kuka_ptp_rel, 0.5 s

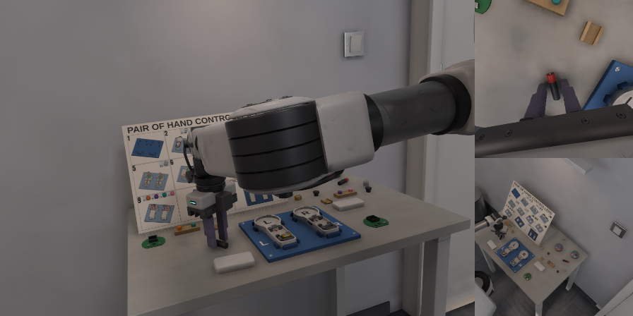R joints -94 86 98 99 95 82 -38, 606 360 19, 0 -1 -100, 54 -84 1, 27. Torso joints 593. Base. Camera -54 492 361, 93 -28 -23, -31 -95 -9

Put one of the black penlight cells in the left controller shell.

GRIP(0.0)
